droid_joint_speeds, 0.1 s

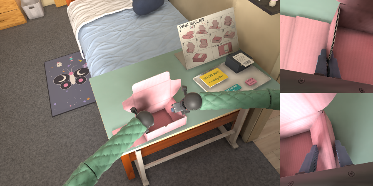R joints 64 36 -79 105 41 -72 73, 831 -52 59, 53 13 -84, 2 -99 -14, 37. L joints 68 43 -85 104 49 -74 67, 821 169 19, 41 1 -91, 2 -100 -1, 2. Torso joints 753. Base. Camera 123 327 1129, 64 -16 -75, -36 -93 -10

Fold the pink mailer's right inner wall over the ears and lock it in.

[0.01, -0.09, -0.14, -0.07, -0.22, -0.18, -0.04, 0.67, 0.00, 0.00, 0.00, 0.00, 0.00, 0.00, 0.00, 1.00, 0.000, 0.000, 0.000, 0.00]
